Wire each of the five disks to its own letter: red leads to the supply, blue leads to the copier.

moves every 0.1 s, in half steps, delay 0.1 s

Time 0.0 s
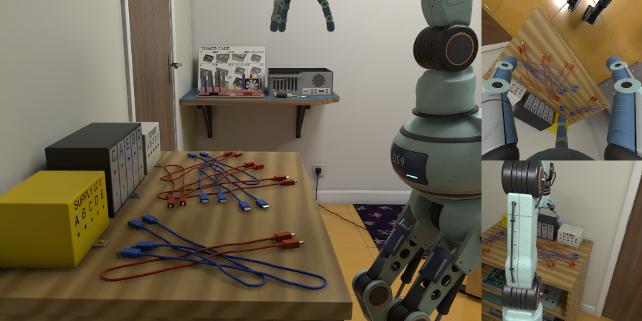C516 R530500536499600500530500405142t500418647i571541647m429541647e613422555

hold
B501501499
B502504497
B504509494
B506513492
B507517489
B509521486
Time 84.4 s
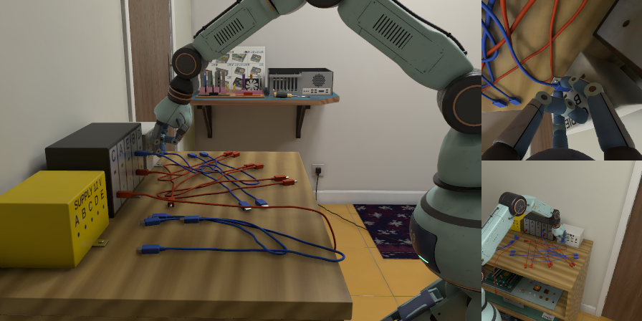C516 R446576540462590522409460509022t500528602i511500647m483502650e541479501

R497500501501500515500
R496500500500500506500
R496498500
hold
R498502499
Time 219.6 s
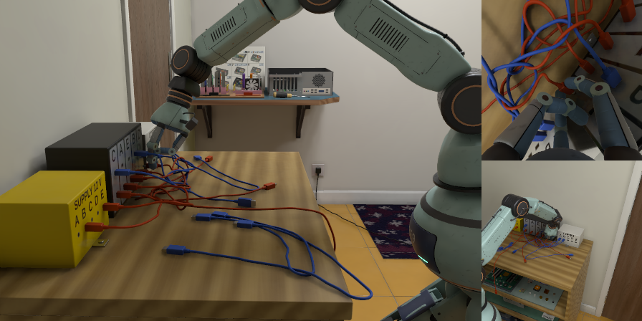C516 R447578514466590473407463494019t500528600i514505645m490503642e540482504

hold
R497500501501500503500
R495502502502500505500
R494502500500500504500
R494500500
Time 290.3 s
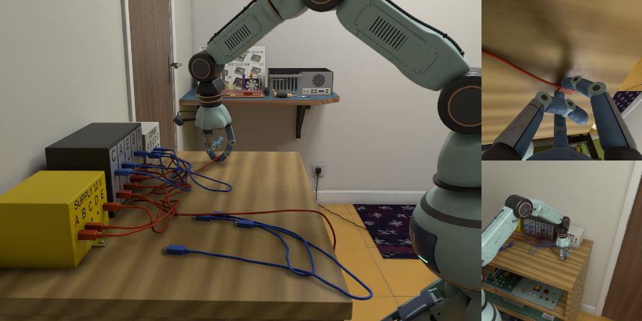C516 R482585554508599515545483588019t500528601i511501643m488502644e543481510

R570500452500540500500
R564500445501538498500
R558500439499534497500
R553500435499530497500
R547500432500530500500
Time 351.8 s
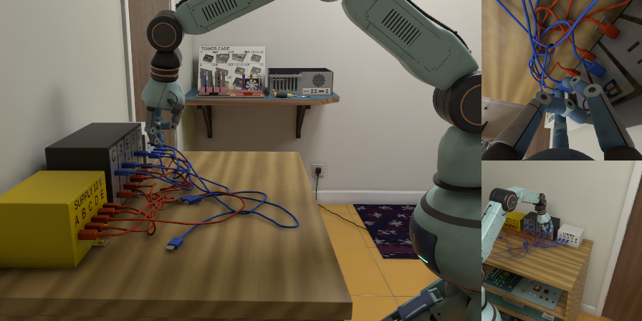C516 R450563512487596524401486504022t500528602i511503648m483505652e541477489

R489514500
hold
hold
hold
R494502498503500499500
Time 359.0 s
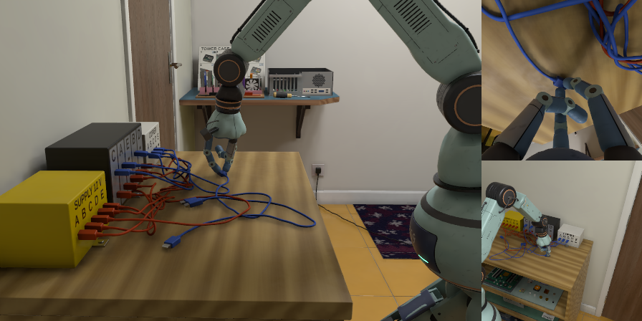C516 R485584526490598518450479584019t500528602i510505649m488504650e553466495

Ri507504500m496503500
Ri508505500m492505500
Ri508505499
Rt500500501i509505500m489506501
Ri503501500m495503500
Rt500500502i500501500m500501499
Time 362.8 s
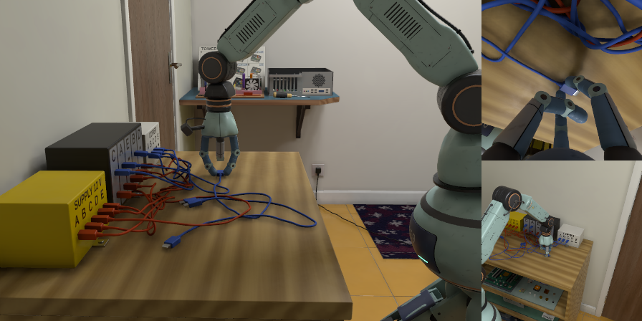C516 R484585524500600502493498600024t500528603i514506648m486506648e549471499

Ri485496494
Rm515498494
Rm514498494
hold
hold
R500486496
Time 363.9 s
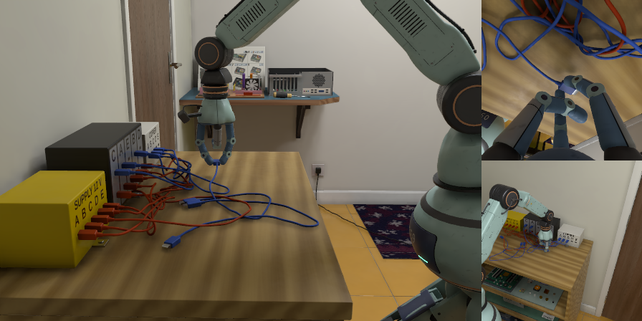C516 R481576521499600501483498598022t500528603i514504649m486504649e551468497

R461476489502440507500
R456478487502436507500
R454478487502436507500
R453478488502436507500
R451480488501436509500
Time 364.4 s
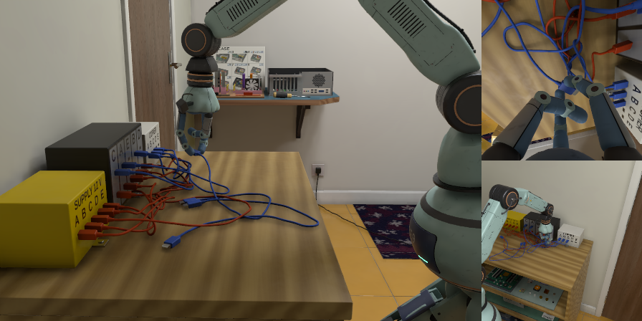C516 R469570518492600501431494572022t500528603i514504649m486504649e550469496

R451482488499436508500
R451484488497436507500
R452486490497436507500
R456492492497442507500
R464496495498452506500
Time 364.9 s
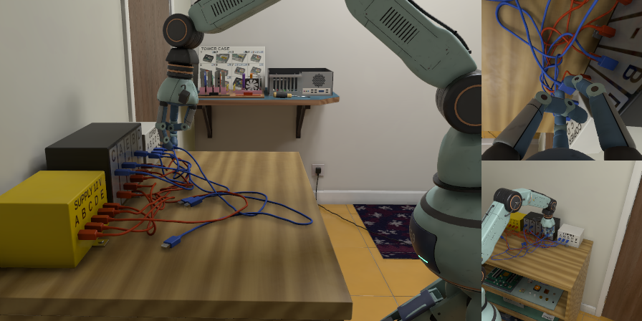C516 R456565515487599493403488520022t500528603i514504649m486504649e544475497

R467506496499472504500
R471514497
R484510498
R496502500500500500500
R500500500
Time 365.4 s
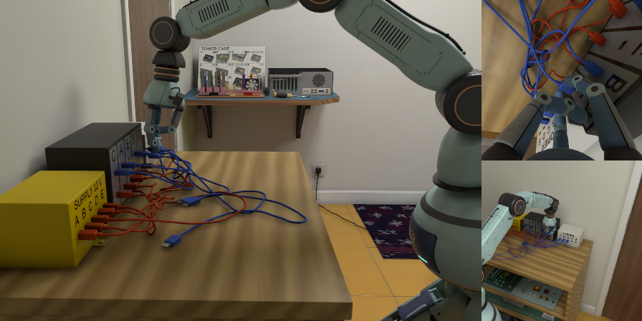C516 R449567514486599490401487503022t500528603i514504649m486504649e538482498

hold
R500500500502500501500
R496500500512498502500
R490500498520494503500
R488500498516496502500
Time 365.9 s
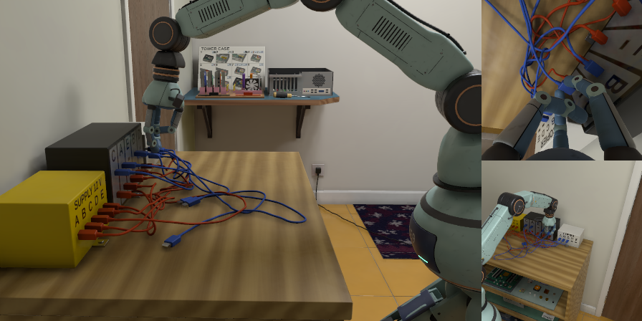C516 R448567514485599495401485501022t500528603i514504649m486504649e538482498

R489502500
R492502503
R493500502499500502500
R494498500499500508500
R496496500501500513500
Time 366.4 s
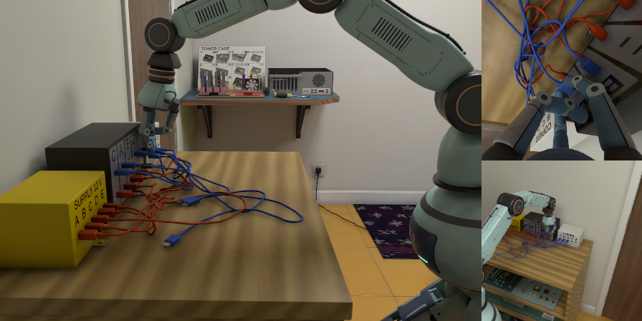C516 R446567514484599500401484499022t500528603i514504649m486503648e537483496

R497496501500500511500
hold
hold
hold
R500498500500500511500
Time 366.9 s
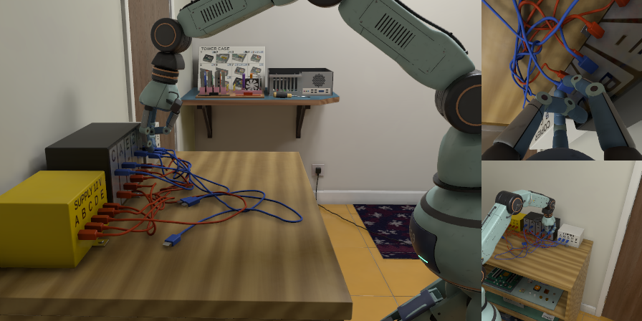C516 R445566514478598500402478499022t500528603i514503648m486502648e540480496

R500496500498500521500
R502496501499500525500
R502500501499500525500
R500500500502500524500
R500500500502500522500
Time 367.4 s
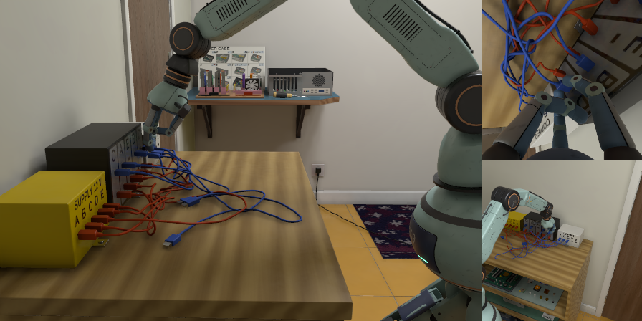C516 R445566514460591499409460500022t500528603i514502648m486502648e546473495

R500500500501500513500
hold
R498498499
R497496501
R497502501
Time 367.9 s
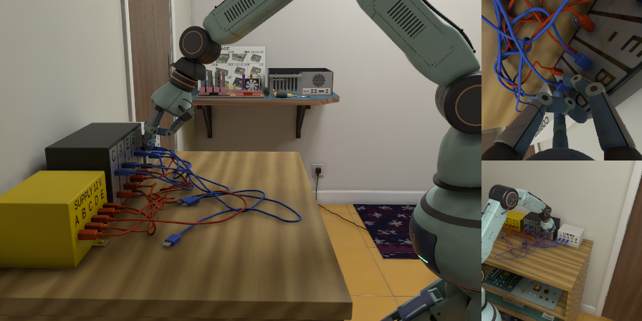C516 R445566514452588500412452499022t500528603i514502648m486502648e549470495

R497508501499500502500
R498502499
R498492499
R498498499
R497508501
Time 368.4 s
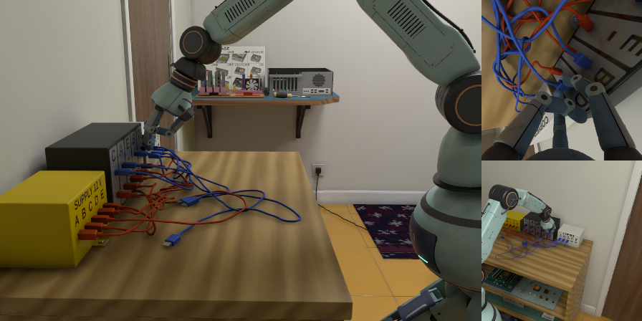C516 R445565514452588499412452499022t500528603i514502648m486502648e549470495

R497502501
R497492501
R498498499
R498508499
hold
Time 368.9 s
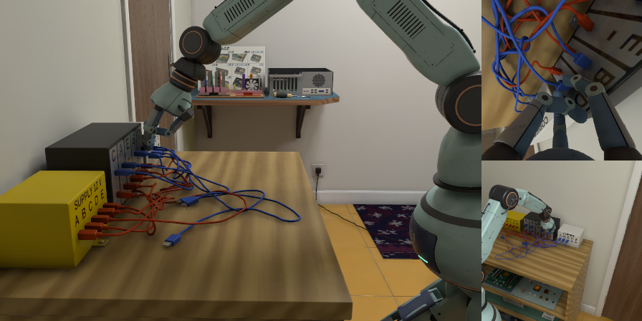C516 R444566514452588499412452499021t500528603i514502648m486502648e548470495

R497498501
hold
hold
hold
R498498499
R497496501502500501500
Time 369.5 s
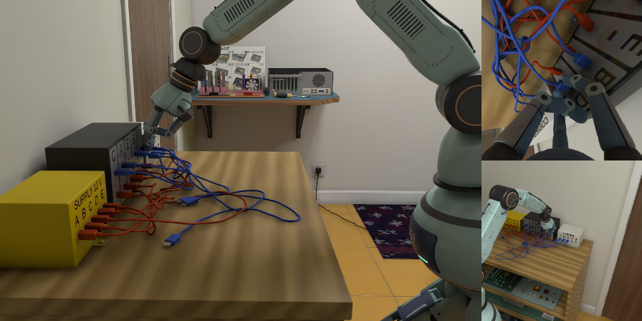C516 R444566514452588499412452499021t500528603i514502648m486501648e548470495

R497504501
R498510499501500503500
R498504499500500504500
R497494501500500504500
R496500500500500504500
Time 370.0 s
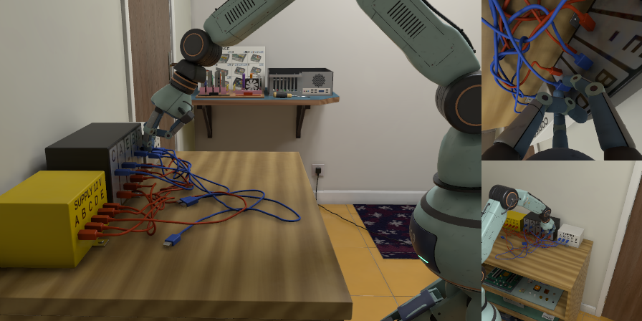C516 R444566514450587500413450499021t500528603i514502648m486501648e548470495

R496508500500500506500
R497502501500500506500
R497492501500500506500
R496500500500500506500
R497508501500500504500
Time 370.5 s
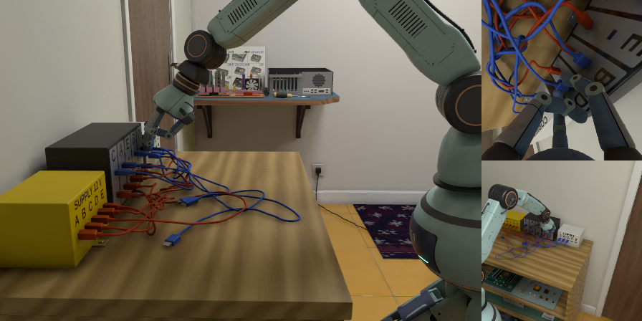C516 R444566514446584500416446499021t500528603i514501648m486501648e550469495

R497502501500500504500
R496494500500500504500
R496500500500500504500
R497508501500500504500
R497506501500500504500
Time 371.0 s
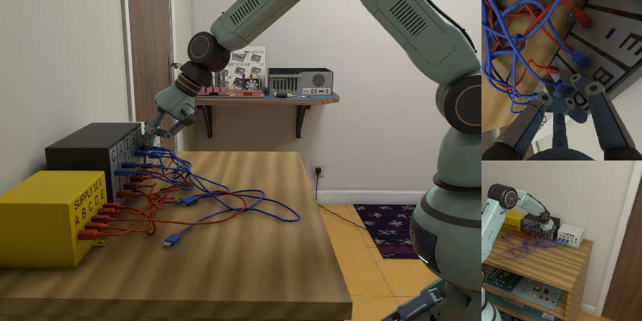C516 R444566514443582500418443499021t500528603i514501648m486500647e550469495

R496498500
hold
hold
hold
hold
R496496500
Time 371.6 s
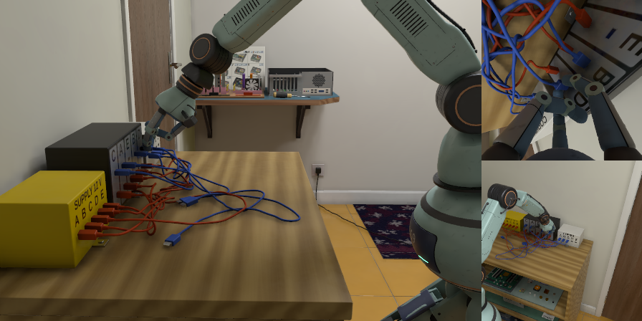C516 R444566514441581500419441499021t500528603i514501648m487500647e550468495

R496496499502500501500
R498502499
R497508501
R497502501
R497494501
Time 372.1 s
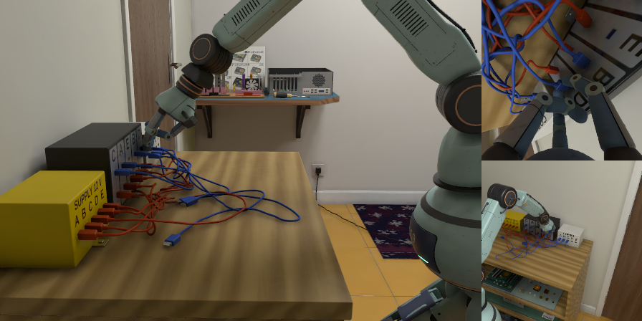C516 R444566514441581501419441498021t500528603i514501648m487500647e550468494

R496500500
R498506499
R498504499
R496500500
R500500500
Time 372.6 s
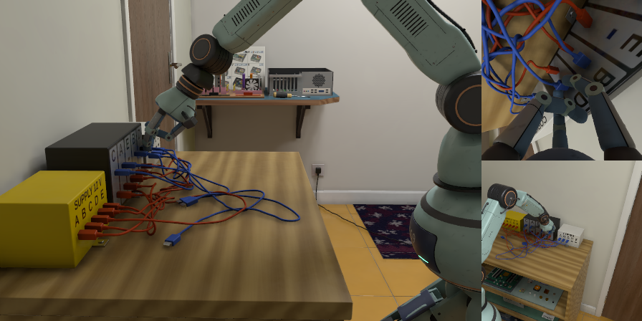C516 R444566514441581501419441498021t500528603i514501648m486501647e550468494

R504502500
R504502500
R506500500
hold
hold
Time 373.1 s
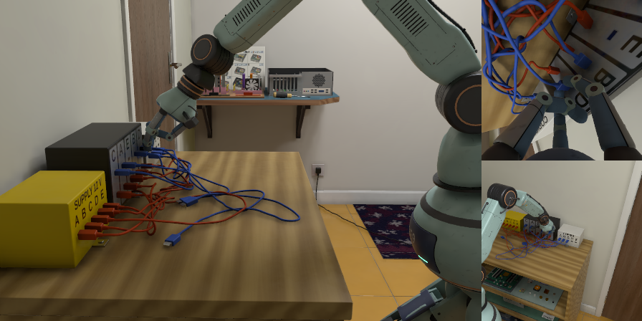C516 R444566514441581501419441498022t500528603i514503649m486503648e551468494

hold
R497494501
R493492502
R493498502
R496506500
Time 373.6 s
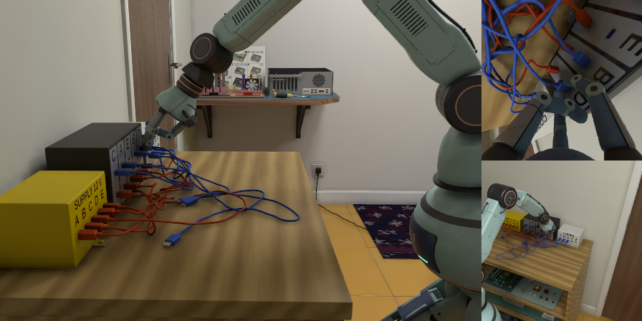C516 R444566514441581501419441498022t500528603i514502648m487502648e551468494

R496502500
R496494500
R496498500
R496506500
R496504500
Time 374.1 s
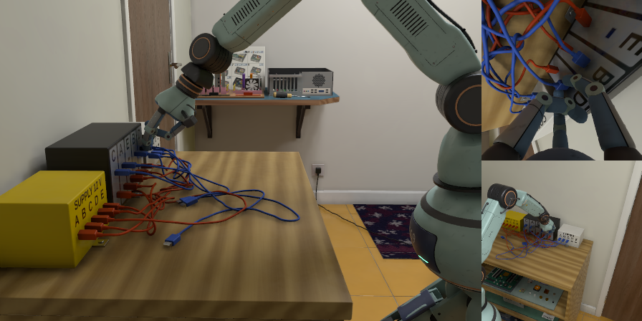C516 R443566514441581501419441498021t500528603i514501648m487501648e550468494

R496500500
R499500502
R504502501
R506502500
R507502498
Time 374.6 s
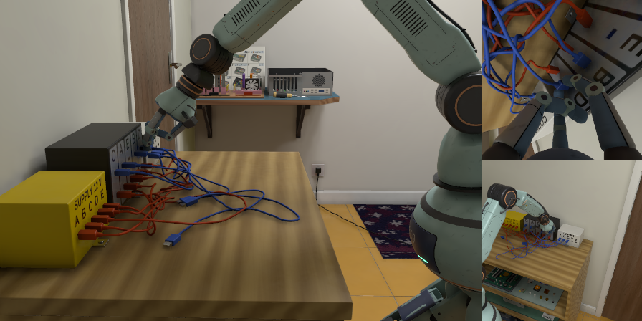C516 R444566514441581501419441498022t500528603i515502648m487502648e550468494

R504500500
hold
R502500501
hold
Rt500500498i504502500m494503500
Rt500500499i507504500m491505500
Ri509505500m492504499
Rt500500501i506503500m494503500
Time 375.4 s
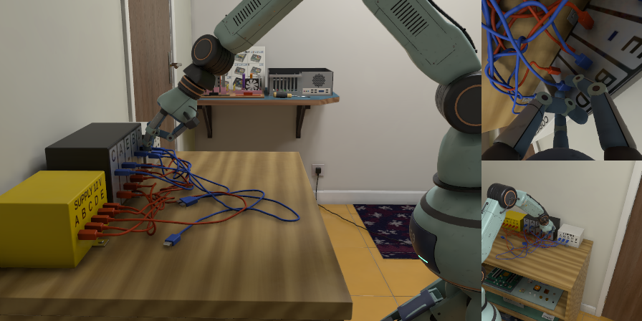C516 R445567514441581501419441498027t500528601i517506649m483506648e551468494

Ri500502499m500502499
Ri497501499m503502500
Ri496501498m503501499
Rm502501499
hold
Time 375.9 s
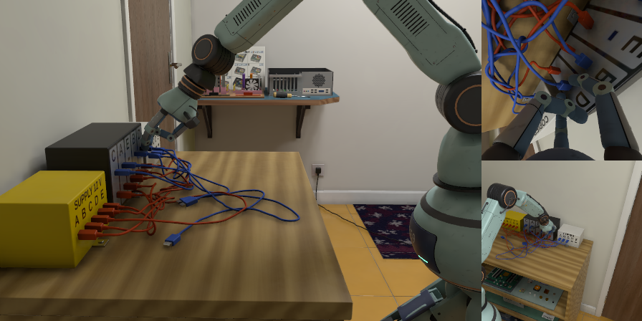C516 R445566514441581501419441498031t500528602i519510647m481510647e551468494

hold
Ri500501500
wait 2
R505484498
R513468494501498498500
R524466475502490488500
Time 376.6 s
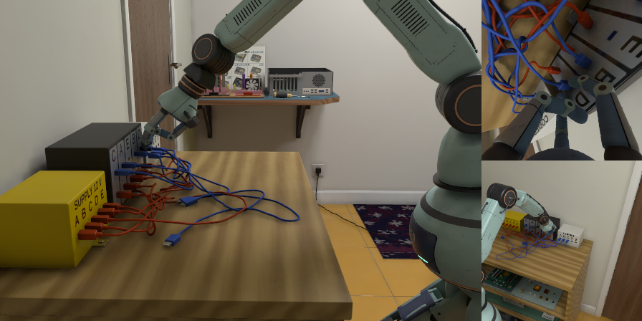C516 R445565514441581501419441498031t500528602i518511647m482510646e552467494

R536476452502480477500
R543490431503472469500
R548502418504466461500
R552510413507462458500
R553512411509462459500
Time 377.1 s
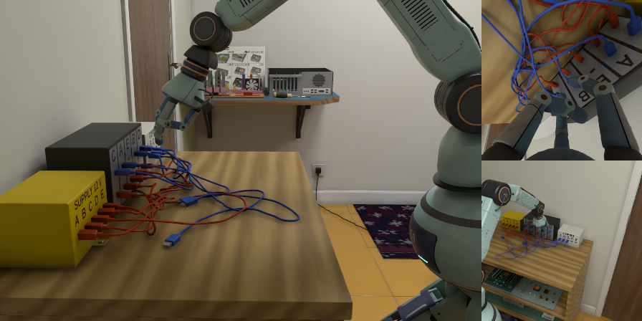C516 R456560499461592494411460479031t500528602i518511647m482510646e556463490

R550514414512464462500
R545516421514468464500
R534512438511476472500
R522508459505484481500
R512504481502490490500
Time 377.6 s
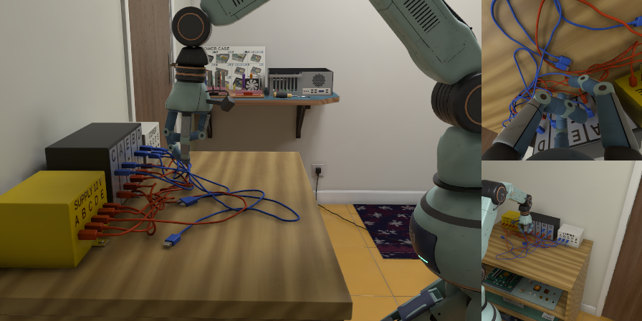C516 R469564478494600498414494450031t500528602i518511647m482510646e552466482

R505502493
hold
hold
R506512502
R515526506500496500500
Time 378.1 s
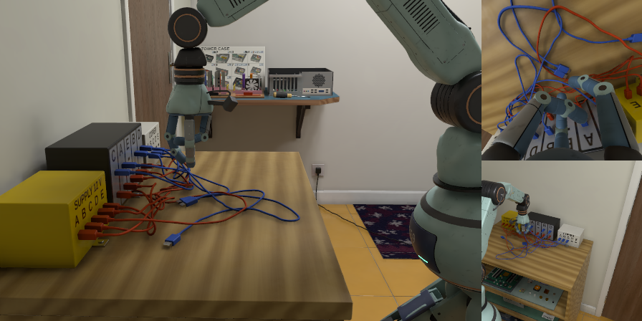C516 R471565476499600499416498446031t500528602i518511647m482510646e551467480

R525538512500492500500
R531548514500492500500
R529552513500494500500
R524550509500494500500
R515544506
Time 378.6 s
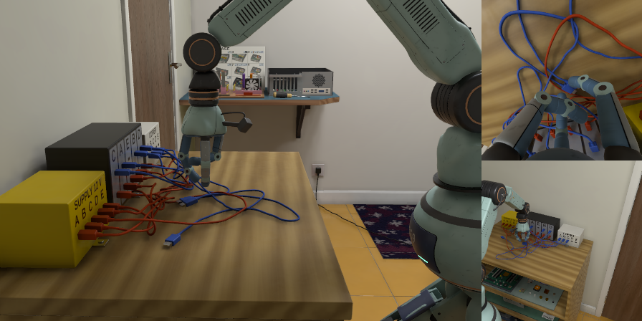C516 R478577479499600499419498441031t500528602i518511647m482510646e551466481

R509538504
R505530504
R501520503
R495510496
R488502491
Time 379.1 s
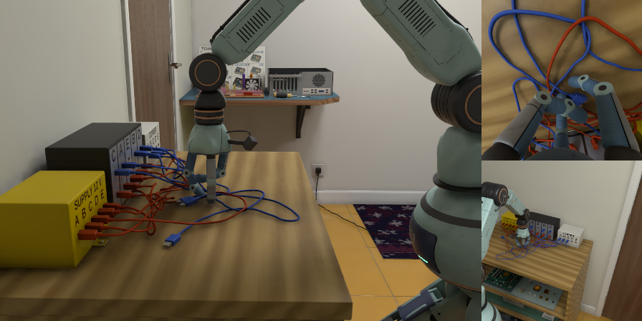C516 R480585480499600499420498440031t500528602i518511647m482510646e549469482

R484500492
R483500494
hold
hold
R500500500
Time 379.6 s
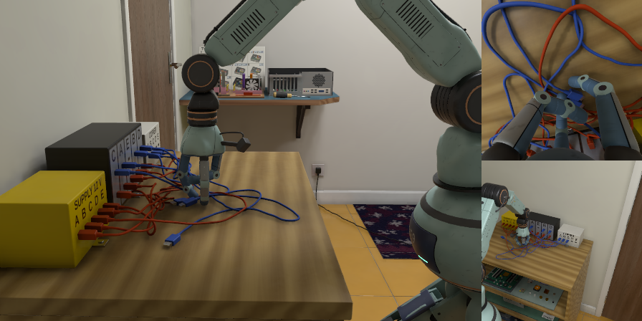C516 R477585478499600499420498440031t500528602i518511647m482510646e547471481

hold
Ri492495500m508495501
Ri492495501
Ri492495500m508495500
Ri494496499m507496499
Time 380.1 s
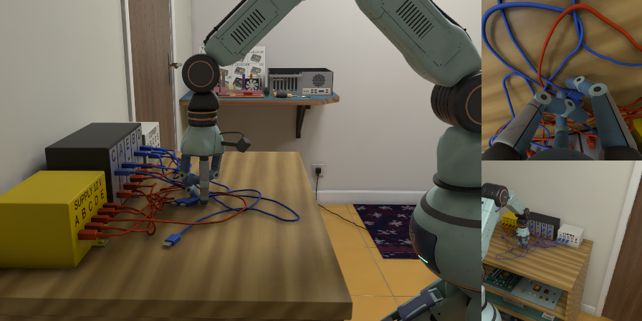C516 R477585478499600499420498440022t500528602i512507648m487507648e547471481

hold
Ri497498499m505498499
Ri494498498m507498498
Ri492498498m509498497
Rt500500498i490498496m510498495
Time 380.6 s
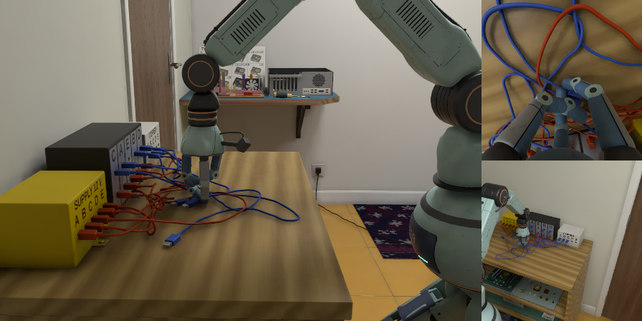C516 R477585478499600499420498440016t500528602i509504648m491504648e547471481

Ri488498495m511498494
Rt500500499i486498493m511499493
Ri485499492m512500493
hold
R499500497
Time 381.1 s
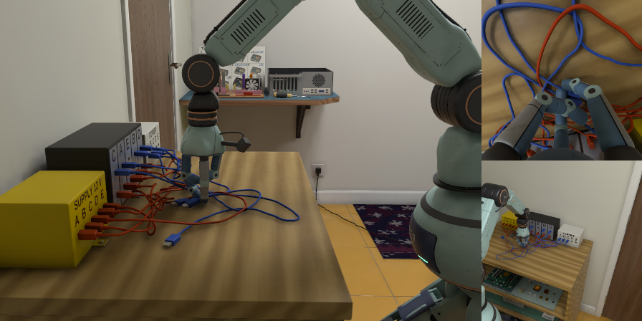C516 R477585478499600499420498440015t500528601i507504647m491504647e547471481

R503500486
R508498473
R510498468
R510498469
R505500482
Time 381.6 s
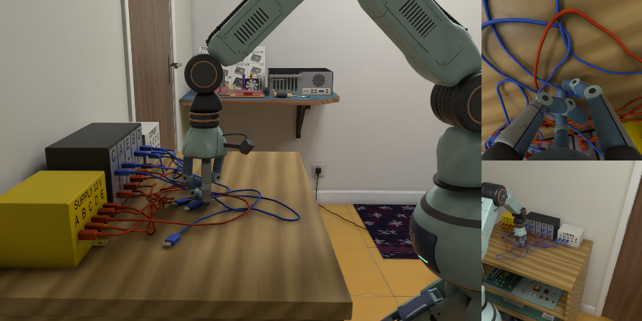C516 R478585472499600499420498440015t500528601i507504647m491504647e547470479

hold
R500500500
hold
Rt500500501i509505500m491505500
Ri508505499m492505499
Rt500500501i508504499m492504499
